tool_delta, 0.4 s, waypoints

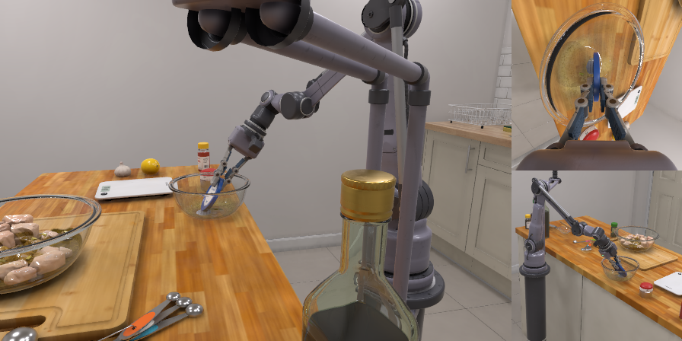R -92 269 938, -56 82 -12, -80 -58 -17, 8. Camera 352, 0 25 97, 100 0 0

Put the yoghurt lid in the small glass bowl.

R500500500500500500536
